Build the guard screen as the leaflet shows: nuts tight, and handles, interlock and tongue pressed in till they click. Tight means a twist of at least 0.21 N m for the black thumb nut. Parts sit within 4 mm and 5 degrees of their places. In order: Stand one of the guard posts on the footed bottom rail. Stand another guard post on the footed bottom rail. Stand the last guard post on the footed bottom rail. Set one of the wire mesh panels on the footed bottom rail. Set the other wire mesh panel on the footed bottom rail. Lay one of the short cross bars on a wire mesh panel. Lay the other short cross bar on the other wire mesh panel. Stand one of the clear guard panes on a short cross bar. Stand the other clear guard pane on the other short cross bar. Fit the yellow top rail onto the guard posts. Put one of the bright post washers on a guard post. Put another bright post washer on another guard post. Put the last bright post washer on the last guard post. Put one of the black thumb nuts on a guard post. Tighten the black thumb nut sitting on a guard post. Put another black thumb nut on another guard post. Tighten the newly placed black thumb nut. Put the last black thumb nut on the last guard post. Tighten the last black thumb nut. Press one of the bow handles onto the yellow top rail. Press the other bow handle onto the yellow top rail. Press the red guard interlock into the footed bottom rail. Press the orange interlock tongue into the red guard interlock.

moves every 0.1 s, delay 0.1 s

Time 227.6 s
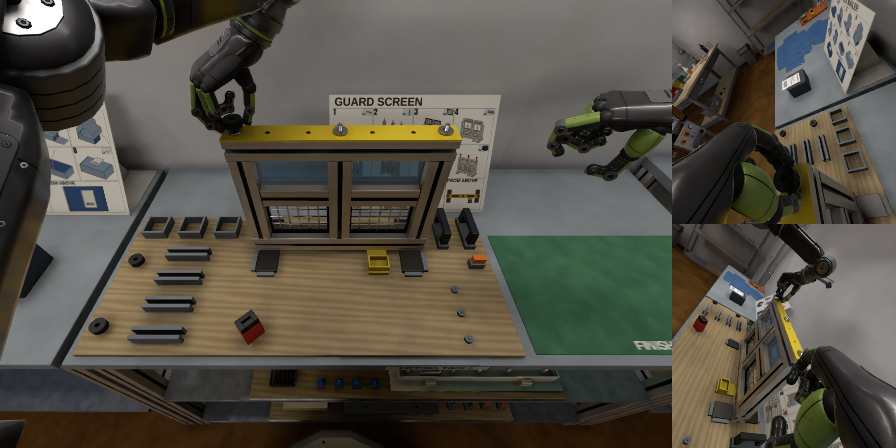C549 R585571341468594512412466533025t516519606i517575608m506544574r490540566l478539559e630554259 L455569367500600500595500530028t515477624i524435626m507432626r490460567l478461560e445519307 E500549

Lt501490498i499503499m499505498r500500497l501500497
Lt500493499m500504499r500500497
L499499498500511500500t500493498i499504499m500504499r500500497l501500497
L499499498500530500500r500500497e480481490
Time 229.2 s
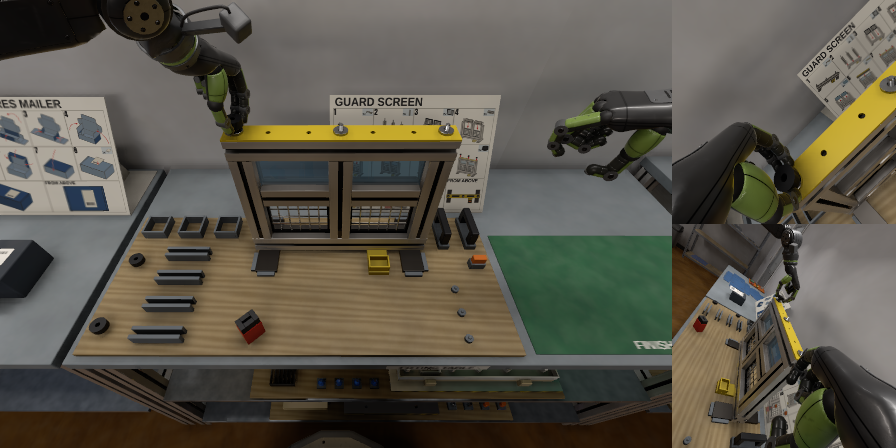C549 R585571341468594512412466533025t516519606i517575608m506544574r490540566l478539559e630554259 L456569367499600499463498407025t516474624i524435625m506434625r490458556l478458551e395522289 E500549

L497499500500546499500e498541515
L497499500500547499500
L498499499500549499500
L498499499499551499500
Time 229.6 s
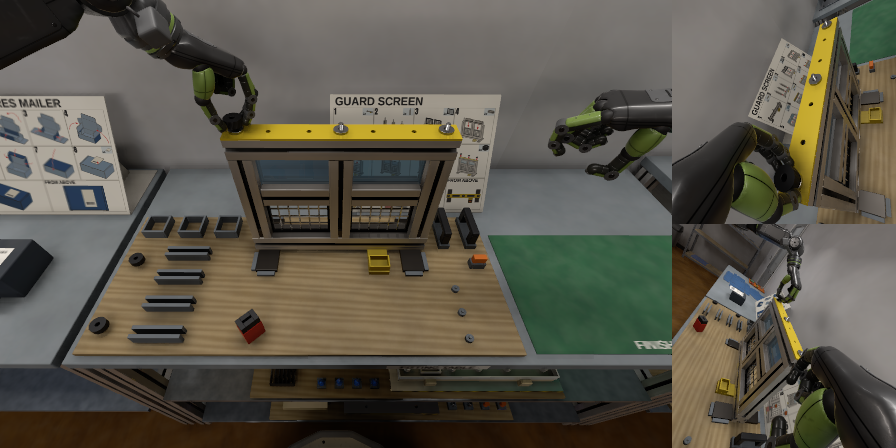C549 R585571341468594512412466533025t516519606i517575608m506544574r490540566l478539559e630554259 L456569367499600500413499451025t515474624i524435625m506433625r490458556l478458551e398535297 E500549

L498499499499550499500
L499499499499546499500
L499499498499537499500t499494498i500504499m500504499
L500499498499521499500t500499500i500501500m500501500
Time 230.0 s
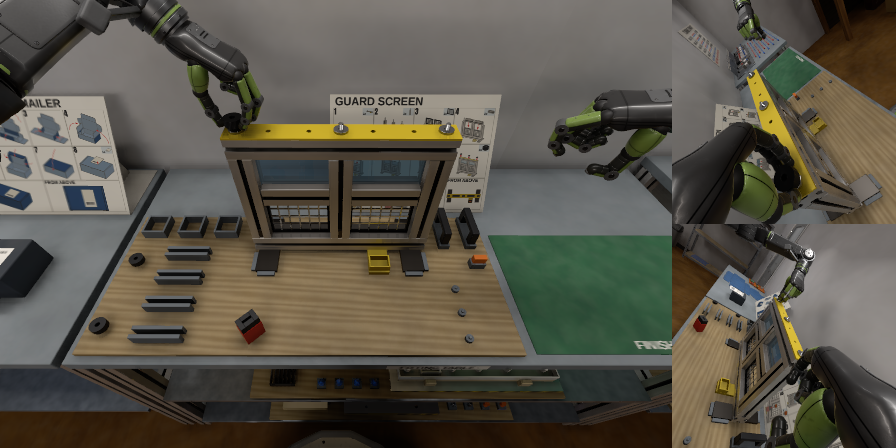C549 R585571341468594512412466533025t516519606i517575608m506544574r490540566l478539559e630554259 L456569368499600500401499512025t515474624i524435625m506433625r490458556l478458551e411538305 E500549

Lt500502500i500498500m500498500
L498499497t500503500i500496500m500496500
Lt499504500i500495500m500495500
hold
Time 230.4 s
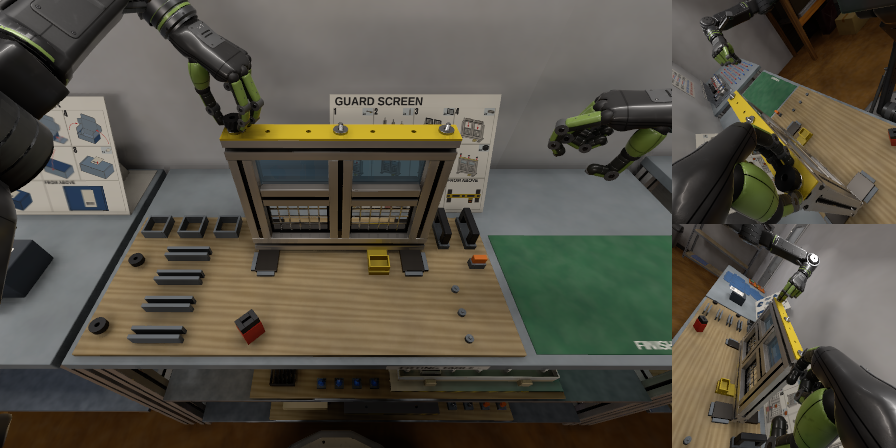C549 R585571341468594512412466533025t516519606i517575608m506544574r490540566l478539559e630554259 L456569368500600500405500530031t516477624i524432625m506430625r490458556l478458551e418537309 E500549

Li500497500r500501502l500501501
Lm500499500r500501504l501502503
L499499498500493500500i500498500l501502506
L499499498500477500500r500501506l500501504e470500488
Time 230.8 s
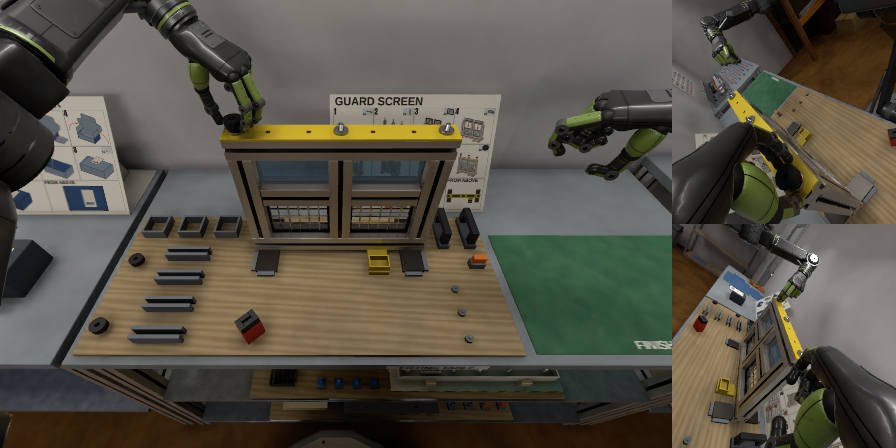C549 R585571341468594512412466533025t516519606i517575608m506544574r490540566l478539559e630554259 L456569368500600499404500529036t515479624i524428625m506428625r490459559l478460553e417538308 E500549

L498499498500463500500r500501505
L497499498500454500500r500501505l500500502
L498499499500449500500r500500502e460493472
L500498499501449500500r500500502e470483474
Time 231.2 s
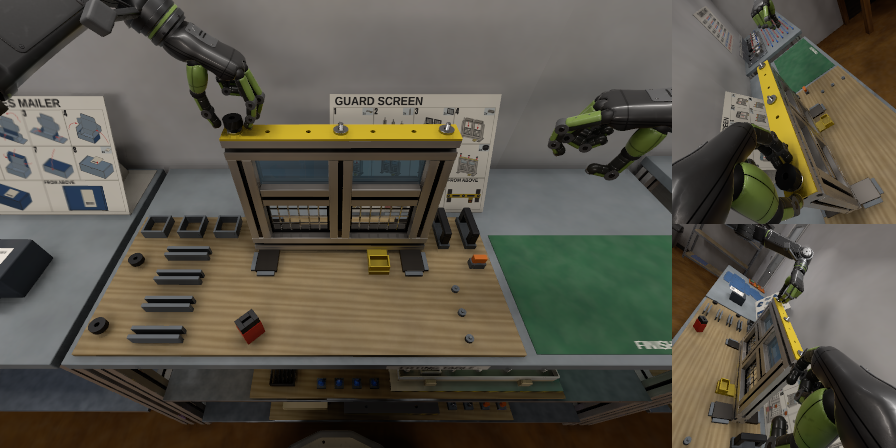C549 R585570341468594512412466533025t516519606i517575608m506544574r490540566l478539559e630554259 L456569367499600499404499473037t515480624i524427625m506427625r490460565l478460557e399536298 E500549

L500498499501452499500l500500501
L500499499501455499500e490479484
L500500499500455500500l501500501
L499499499500455500500
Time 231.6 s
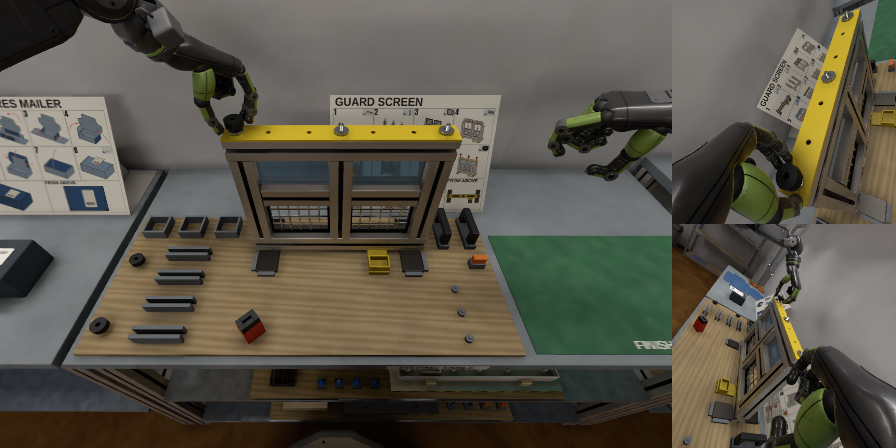C549 R585571341468594512412466533025t516519606i517575608m506544574r490540566l478539559e630554259 L456569368499600499444499417037t515480624i524427625m506427625r490460566l478460558e394527291 E500549

L499499499500453500500
L500499499501451500500l500501501e524476507
L500498499501448500500
L500498499500446500500
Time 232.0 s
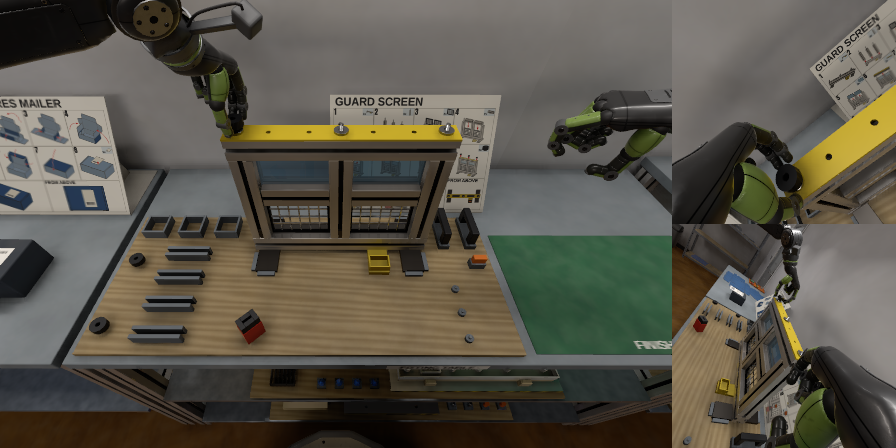C549 R585571341468594512412466533025t516519606i517575608m506544574r490540566l478539559e630554259 L456569368500600499511499401037t515480624i524427625m506427625r490460566l479461559e402517293 E500549

L500499499500444500500e548484520
L499500499500444500500e554486519
L499499498499444500500
L499499497499444500500e555506521
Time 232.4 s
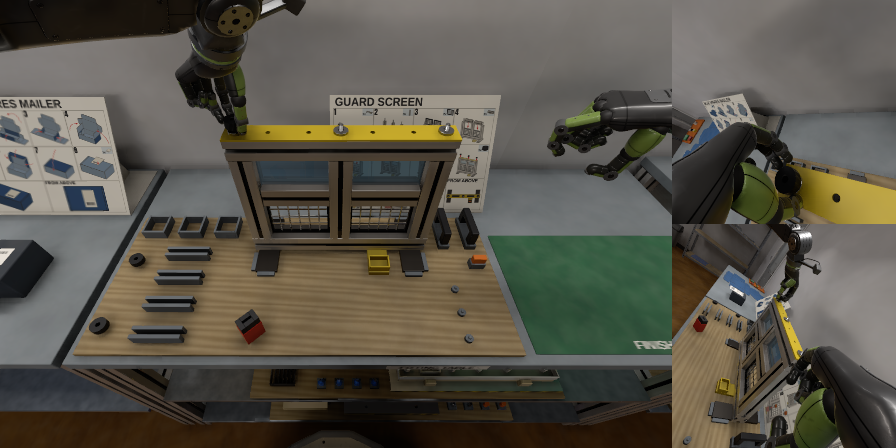C549 R585571341468594512412466533025t516519606i517575608m506544574r490540566l478539559e630554259 L456569368501600500574500433037t515480624i524427625m506427625r490460566l479461560e417513298 E500549

L500500497499447500500t500489500i500511500m500510500
L501500497499455500500t500496499i500502499m500502499r500500499
L500500498499461500500t500499500i500503500m500503500e540517512
L499500498500470500500t501498500i499502500m500502500e536509506
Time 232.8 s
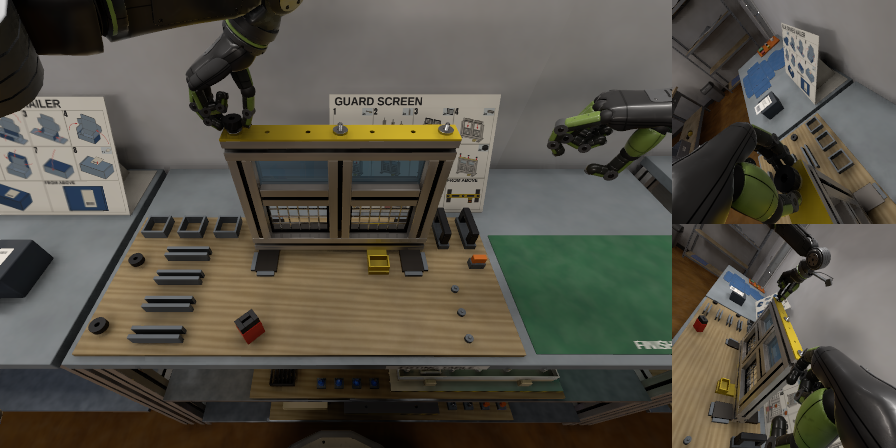C549 R585571341468594512412466533025t516519606i517575608m506544574r490540566l478539559e629554259 L456569368500600500600500503027t514475625i524433625m506432626r490460566l479461560e436517306 E500549

L499499498500485500500t501492499i499506500m500505499l500500499
L499498498500496500500t501487497i499507498m500507498r500500497l501500497
L499499498t501491498i500505499m500506498
Lt501491498i500505499m500506498r500500497l501499497
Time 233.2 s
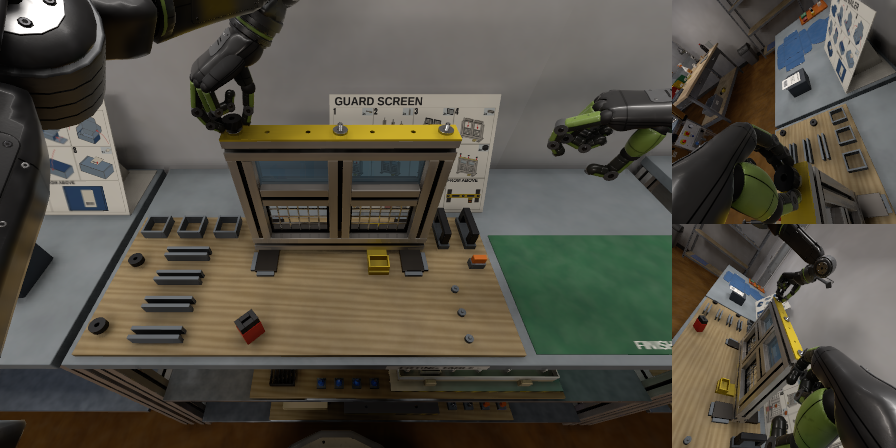C549 R585571341468594512412466533025t516519606i517575608m506544574r490540566l478539559e630554259 L456569367500600499595500531025t515474624i524434625m506433625r490460564l479461558e445519307 E500549

L499498498500509500500t501490498r500500497l501499497
L499498498500528500500r500500497
L498499499500543500500r500500497l500500498e467476485
L498499499500551500500i499506498m500506498r500500497l500500498
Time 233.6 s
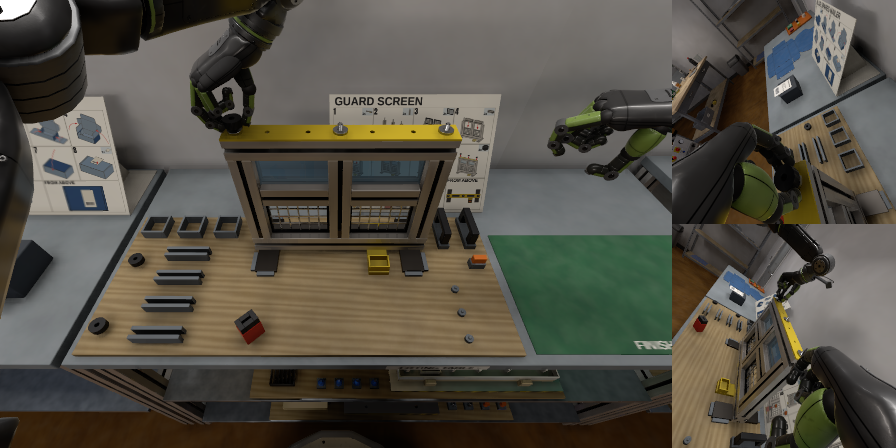C549 R585571341468594512412466533025t516519606i517575608m506544574r490540566l478539559e629554259 L456569367499600499599501512025t516473624i524434626m506433625r490460561l479460555e441516305 E500549

L498498499500554500500t500488497m500507498l500500498
L498499499500556499500t500487496i499506498r500499498l500499498e451491480
L498499499500556499500
L498498499500555500500
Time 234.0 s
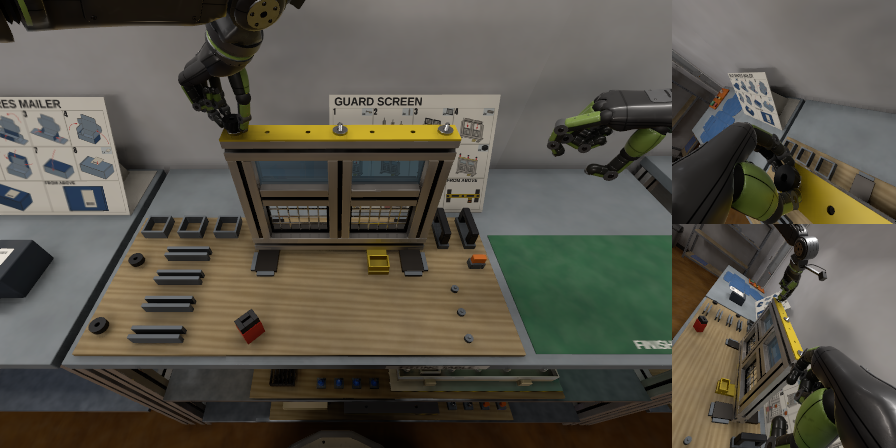C549 R585571341468594512412466533025t516519606i517575608m506544574r490540566l478539559e629554259 L456569367500600499571499429024t516474624i524435625m506434625r491460558l479460552e416508295 E500549

L498498500500554499500r499499499l500499499e453514483
L498498500500552499500
L498498499500550499500
L498498499500548499500t499486497r500498499e474525494
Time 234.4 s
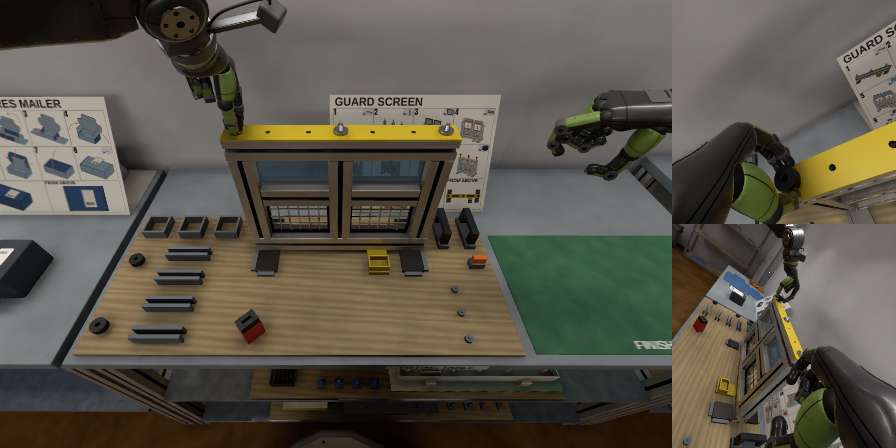C549 R585571341468594512412466533025t516519606i517575608m506544574r490540566l478539559e630554259 L456569367499600499509499400024t516474624i524435625m506434625r490459557l478459551e402514290 E500549

L498498500500546499500
L498498500500545499500e489538509
L498498500500545498500e496545516
L497498499499546498500
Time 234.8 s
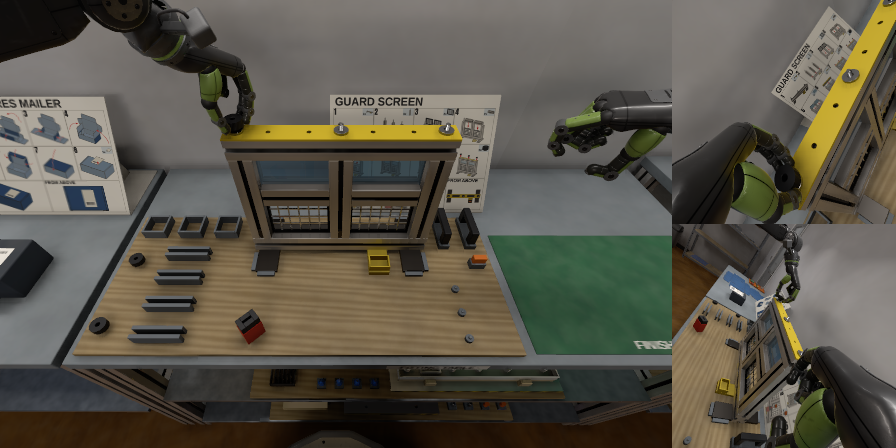C549 R585571341468594512412466533025t516519606i517575608m506544574r490540566l478539559e630554259 L456569367499600500436499423024t516474624i524435625m506434626r490457556l478458551e394531292 E500549

L498498499499549499500
L499498499500552499500
L500498498499550499500
L500499498499546499500
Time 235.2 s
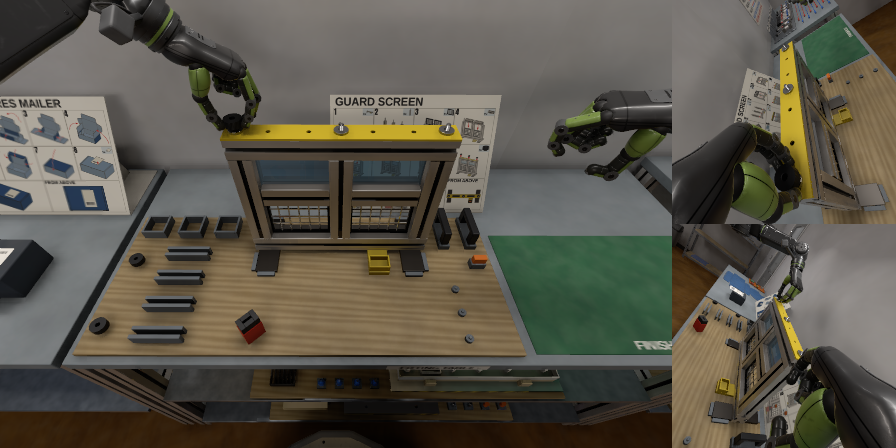C549 R585571341468594512412466533025t516519606i517575608m506544574r490540566l478539559e630554259 L456569368499600500401499486024t516473624i524434625m506433626r490457556l478458551e405538302 E500549

L500499498499539499500t499492498i499504499m500505498
L500498497499522500500t500498500i500501500m500501500
L500498497499507500500t500501500i500498500m500498500
Lt500503500i500496500m500496500
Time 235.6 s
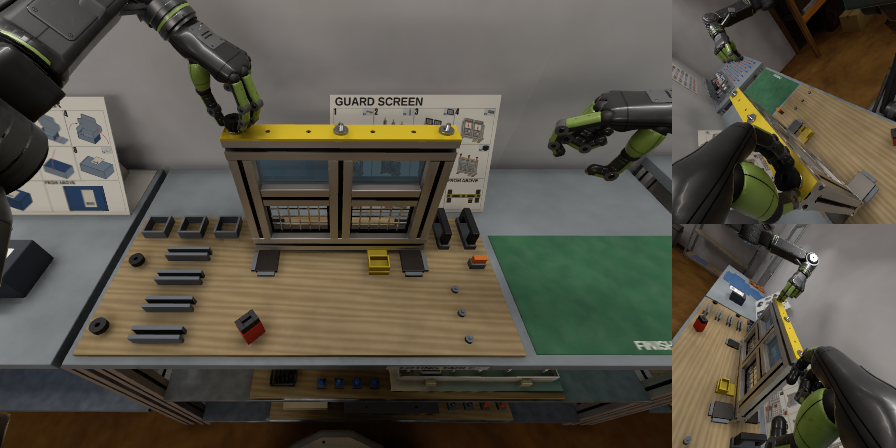C549 R585571341468594512412466533025t516519606i517575608m506544574r490540566l478539559e630554259 L456569368500600500404500529025t516474625i524434625m506433626r490457556l478458551e418538308 E500549

Lt499505500i500494500m500494500r500500501l500500501
Li500494500m500495500r500500503l500501504
Li500497500r500501503l500501503
Lr500502506l501502505
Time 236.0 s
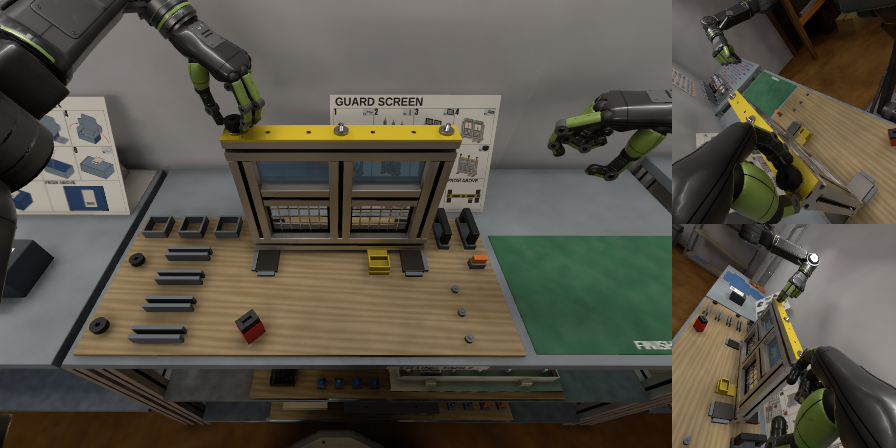C549 R585571341468594512412466533025t516519606i517575608m506544574r490540566l478539559e630554259 L456569368500600500405500530036t516479625i524428625m507427626r490457557l478459552e419537309 E500549

L499500498500495500500m500500499r500501504l500501503
L498499498500479500500i499500500r500500504l500500503e472500489
L497499498500464500500t499500500m500501500r500500502l500500502
L497499497500455500500r500500502
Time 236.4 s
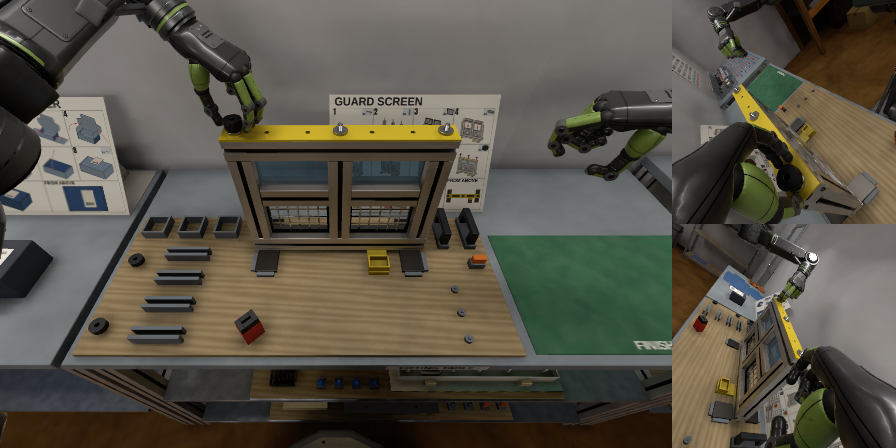C549 R585571341468594511412466533025t516519606i517575608m506544574r490540566l478539559e629554259 L456569368499600499401499517038t516480625i524427625m507427625r490459563l478460557e413538306 E500549

L499499498500450500500r500500502l501500501e461493474
L500498499501449499500r500500502l501500501e468483472
L500498499501451499500r500501501
L500499499500454500500r500501501
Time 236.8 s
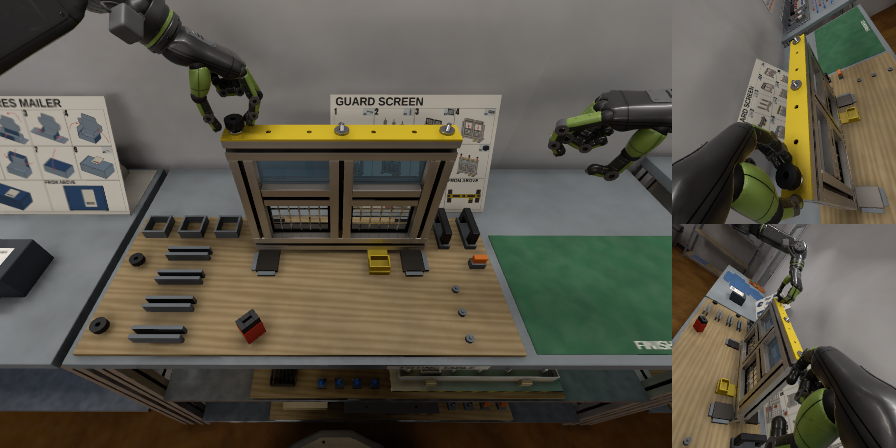C549 R585571341468594512412466533025t516519606i517575608m506544574r490540566l478539559e630554259 L456569367499600499419499441037t515480625i523427625m507427626r490459565l479460559e394532293 E500549

L500500500500455500500e499478490
L500499500501455500500
L499498499501454500500
L499499498501451500500
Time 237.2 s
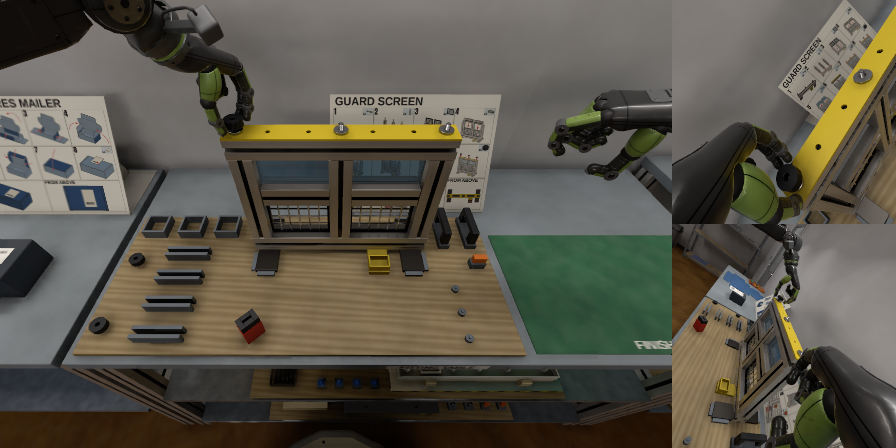C549 R585571341468594512412466533025t516519606i517575608m506544574r490540566l478539559e630554259 L456569368499600499465499406037t515480625i523427625m507427626r490460566l479461559e394525290 E500549

L500499499500448500500e532477512
L500499499500446500500
L500499499500445500500e547483519
L500499498500444500500
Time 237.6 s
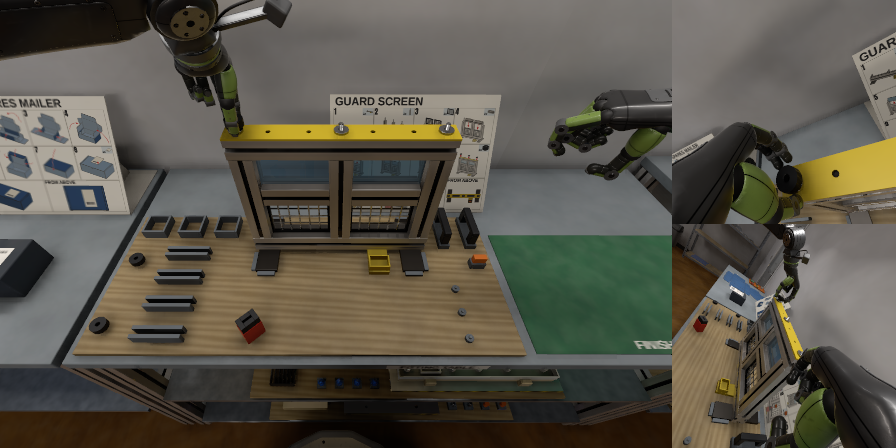C549 R585571341468594512412466533025t516519606i517575608m506544574r490540566l478539559e630554260 L456569368500600499548499412037t515480625i523427625m507427626r490460566l479461559e411514297 E500549

L499499498500443500500e555494519
L499500498499444500500
L500499498499447500500t500493500i500510500m500506500
L500500497499454500500i500511500
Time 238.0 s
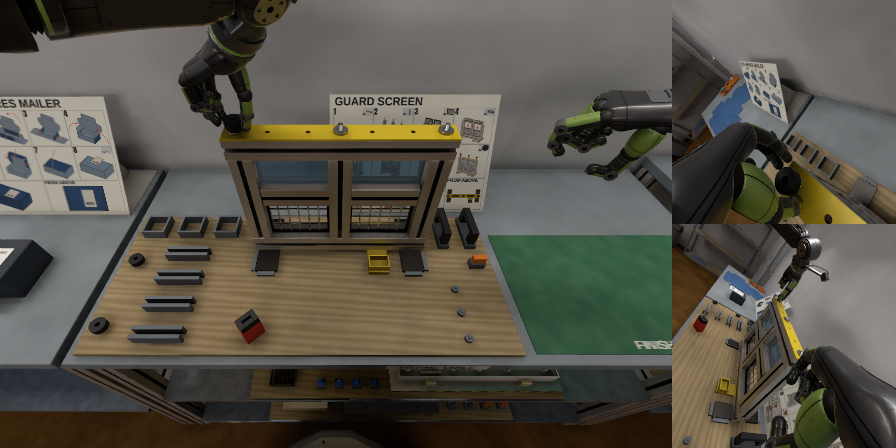C549 R585571341468594512412466533025t516519606i517575608m506544574r490540566l478539559e629554259 L455569368500600500597500476037t515480625i523427625m507428626r490460566l479461559e432515304 E500549

L500500497499460500500t500494500i500506500m500506500e540516512
L499500498499469500500t500499500m500506500e538510506
L500499498500484500500t501494498i500503499m500503499
Lt502489497i499506498m499504497r500500497l500500498
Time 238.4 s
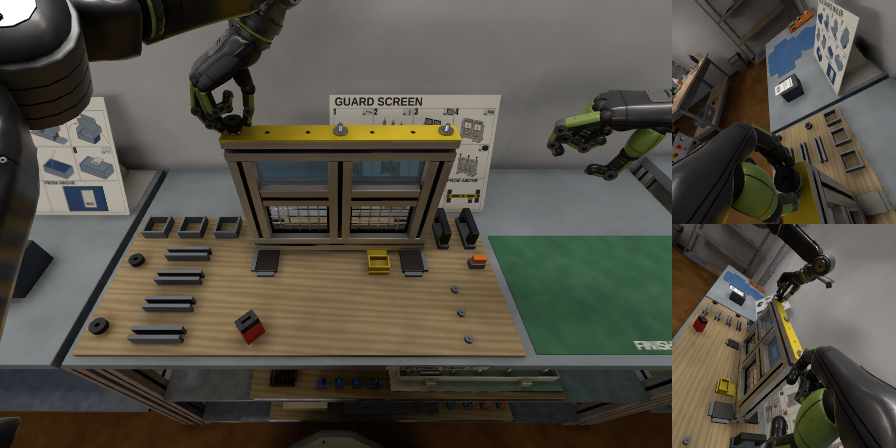C549 R585571341468594512412466533025t516519606i517575608m506544574r490540566l478539559e630554259 L456569368500600499596501529027t514476625i524434626m507433626r490460566l479461559e445519307 E500549

Lt502485496i499508498m499507497
L499499498500500500500t501490498i499506499m499505498r500500497l501500497
Lr500500497
L499499498500507500500m500505498r500500497l501500498
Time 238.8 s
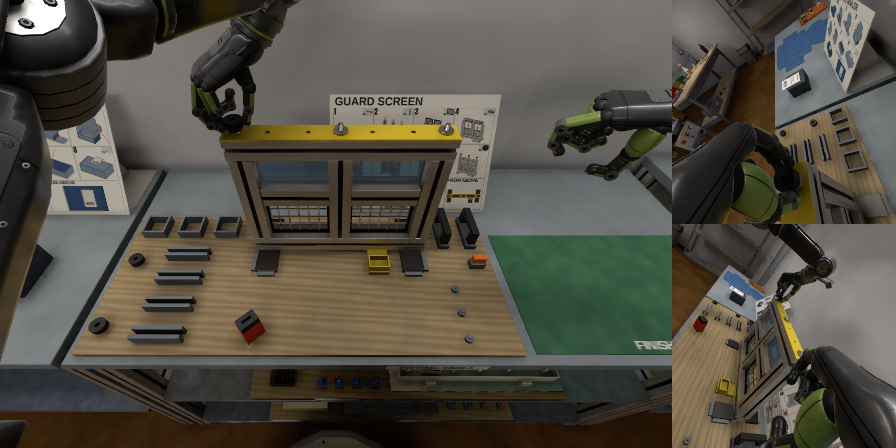C549 R585571341468594512412466533025t516519606i517575608m506544574r490540566l478539559e630554259 L456569368500600499595501530025t515474624i524435626m506433625r490460563l479460557e446519307 E500549

L499499498500526500500r500500497l500500498
L498499498500542499500e468475485
L498499498500551499500i499506498r500500497l500500498
L498499499500554500500t500489497i499507498m500506498l500499498
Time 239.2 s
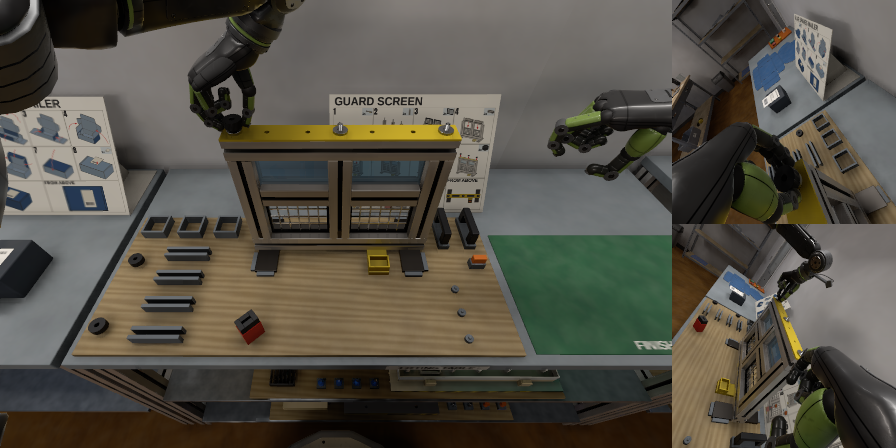C549 R585571341468594512412466533025t516519606i517575608m506544574r490540566l478539559e630554259 L456569367500600499599500486025t516474625i524435626m506433625r490460560l479460554e433510302 E500549

L498499499500555500500t500487497r500499498e453491481
L498499499500556500500t500486497i499507498l500499499
L498499499500556499500r499499499l500499499e450506482
L497499499500555499500r499499499l500499499
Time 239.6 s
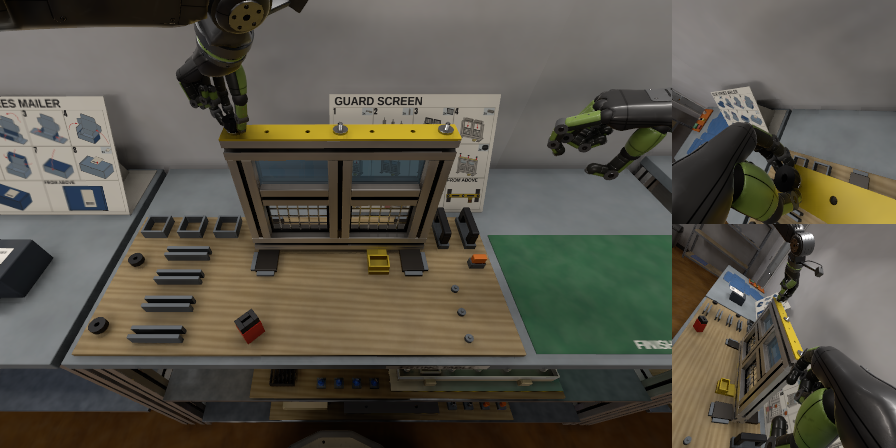C549 R585571341468594512412466533025t516519606i517575608m506544574r490540566l478539559e629554259 L456569367499600499565500424024t516474624i524435626m506434625r491459558l479459552e417508296 E500549

L497499499500552499500
L497499500500550499500e466524490
L497499500500548499500t499487497i499508498r500499499
L497499500501546499500
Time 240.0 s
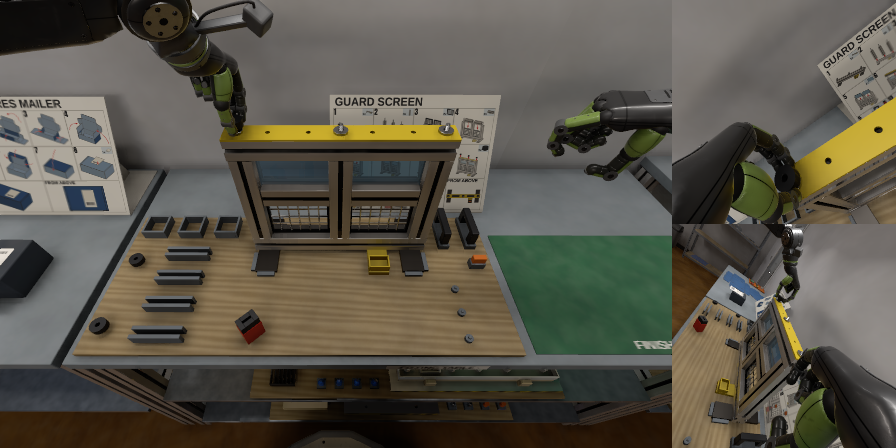C549 R585571341468594512412466533025t516519606i517575608m506544574r490540566l478539559e630554259 L457569367499600498483498402024t516474625i524435626m506433625r490459557l478458551e397519289 E500549

L498499500501545499500e488536508
L497499500500545499500e497544517
L497499500499546499500
L497499500499549499500
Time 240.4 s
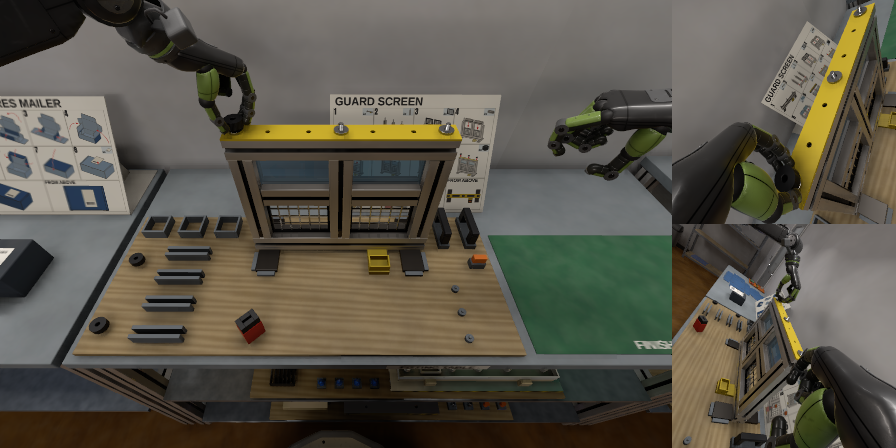C549 R585571341468594512412466533025t516519606i517575608m506544574r490540566l478539559e630554259 L456569367499600499425499434024t516474625i524435626m506433625r490458556l478458551e395534294 E500549

L498499499500552499500
L499499499500550499500
L499499499499546499500t498487496r500499499
L499499498499540499500t499491498i499505499m500504499r500499500
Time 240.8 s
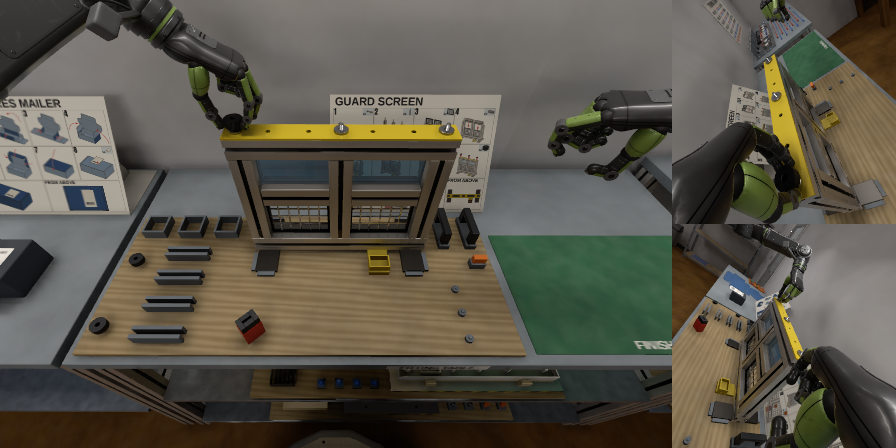C549 R585571341468594512412466533025t516519606i517575608m506544574r490540566l478539559e630554259 L456569368499600500400499492024t516474625i524435626m506433625r490458556l478458551e405538302 E500549

L499499498499524499500t500497500i500502500m500501500r499500500
L499499497499509500500t501501500i500499500m500499500r500501500
Lt500503500i500496500m500496500
Lt500505500i500493500m500494500r500500501
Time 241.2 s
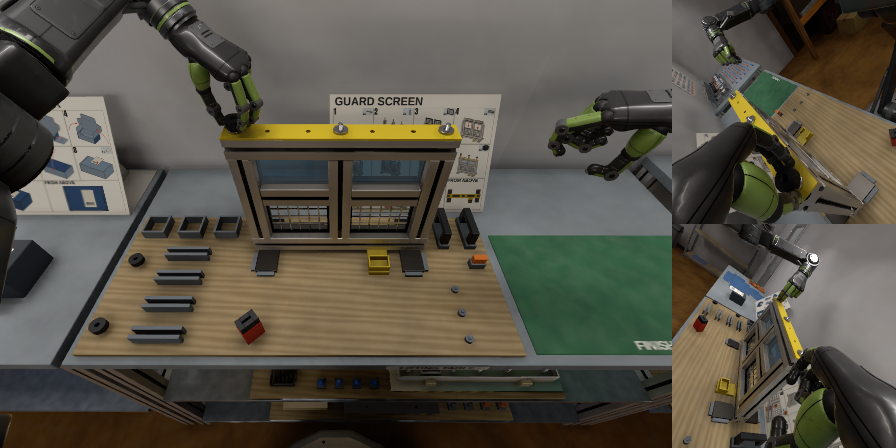C549 R585571341468594512412466533025t516519606i517575608m506544574r490540566l478539559e630554259 L456569367500600500405500530028t516476625i524434626m506432626r490458556l478458551e418538308 E500549

Lt499505499i500492499m500494499r500501502l500502504
Lt499503499i500495499m500498499r500501506l500501503
Lt499500500i500499500r500501504l500502506
L499499498500496500500l501501504e496497498
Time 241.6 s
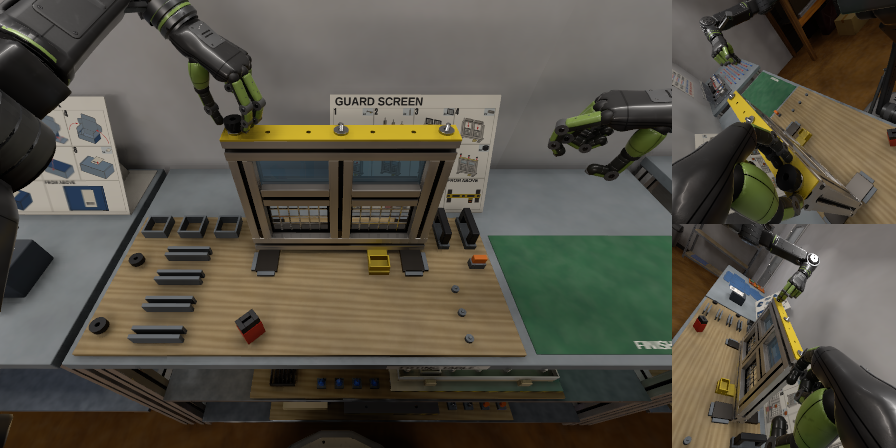C549 R585571341468594512412466533025t516519606i517575608m506544574r490540566l478539559e630554259 L456569368500600499405500530039t515480624i524426625m506427625r490459560l478460554e419537309 E500549

L498499498500481500500t500499500r500500502l501501504e475499491
L497499498500466500500m500500501
L497499498500457500500r500500502
L498499499501453500500r500500502l500500501e459495473
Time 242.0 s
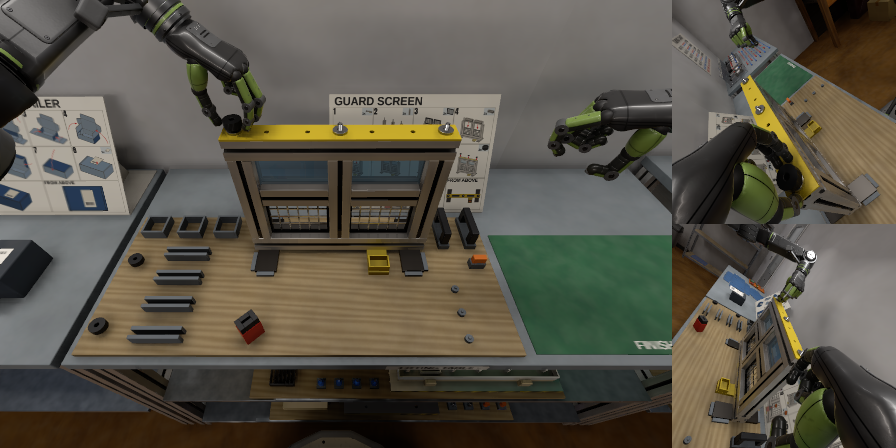C549 R585571341468594512412466533025t516519606i517575608m506544574r490540566l478539559e629554259 L456569367499600499400499505037t515479624i524427626m506427625r490459563l479461559e408537304 E500549

L500499499501452500500r500500502
L501499499500452499500r500500502
L501499499501453499500
L500499499501454500500e494479487
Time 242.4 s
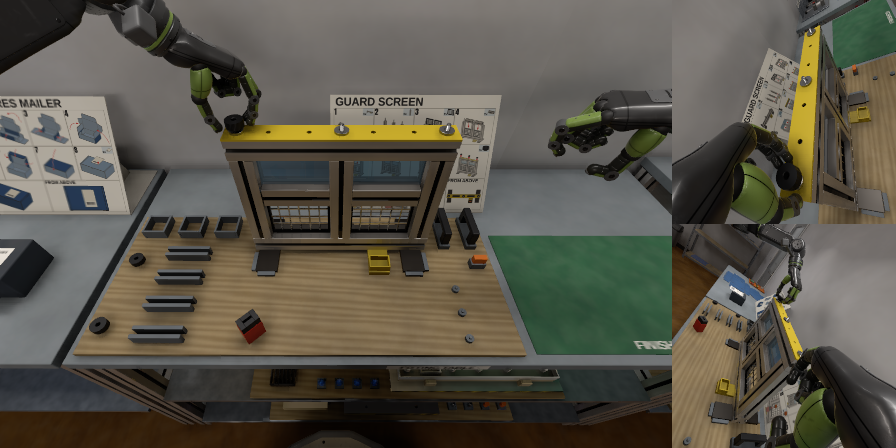C549 R585571341468594512412466533025t516519606i517575608m506544574r490540566l478539559e630554259 L456569368499600499426499432037t515479624i524427626m506427626r490460565l478461560e394532293 E500549

L499499499500455500500
L499498499500454499500
L499499499501453500500
L499499499501451500500e527478510
